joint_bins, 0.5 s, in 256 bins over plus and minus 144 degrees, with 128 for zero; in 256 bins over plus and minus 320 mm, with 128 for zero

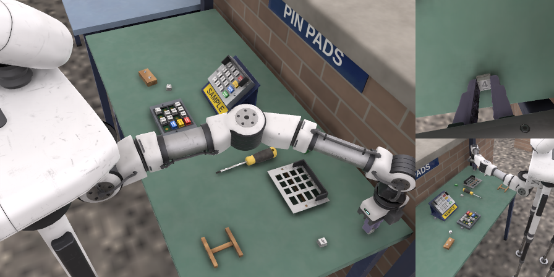R joints 15 97 102 49 -103 -84 -142, 771 -436 24, 1 -2 -100, 98 -20 1, 17. Torso joints 630. Base. Camera 107 -564 913, 43 53 -73, 78 -62 1

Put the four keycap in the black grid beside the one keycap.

120 133 126 139 126 126 128 26 128 128 128 128
